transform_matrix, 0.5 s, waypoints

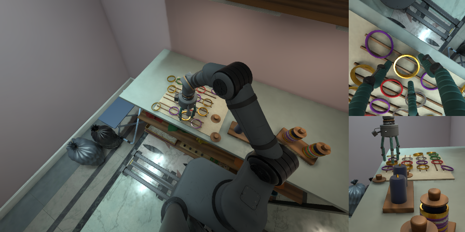R 408 346 42, 1 -1 -100, -96 28 -1, 76. Base. Camera -3 201 788, 43 24 -87, 49 -87 0
matrix: -0.283 -0.959 0.005 0.408 -0.959 0.283 -0.006 0.346 0.005 -0.007 -1.000 0.042; gripper: 0.076
base: 0.000 0.000 0.000

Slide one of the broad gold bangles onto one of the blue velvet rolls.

matrix: -0.284 -0.959 0.005 0.408 -0.959 0.284 -0.005 0.345 0.004 -0.006 -1.000 0.030
